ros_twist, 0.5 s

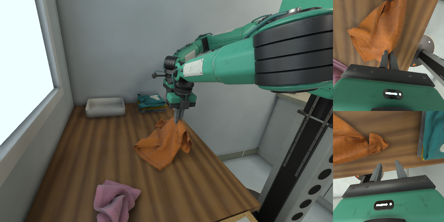R 498 -361 910, 0 -1 -100, 15 -99 1, 39. L 509 -122 917, 1 -9 -100, -99 -15 0, 5. Base. Camera 697 457 1227, -21 -89 -41, -98 19 8

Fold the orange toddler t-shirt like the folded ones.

right_twist: {linear: {x: 0.000, y: 0.000, z: 0.000}, angular: {x: 0.00, y: 0.00, z: 0.00}}
right_gripper: {position: 0.039}
left_twist: {linear: {x: -0.019, y: 0.001, z: 0.058}, angular: {x: 0.00, y: 0.00, z: 0.00}}
left_gripper: {position: 0.000}
cmd_vel: {linear: {x: 0.000, y: 0.000}, angular: {z: 0.000}}
